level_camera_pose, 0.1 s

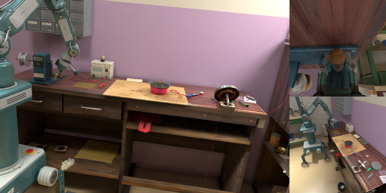R -491 392 1440, -50 86 6, -10 0 -99, 21. Base. Camera 435, 3 31 95, 100 -9 0
R377598610450586506490500401021 B500500500

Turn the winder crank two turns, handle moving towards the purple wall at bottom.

R378596619450587505490500400000
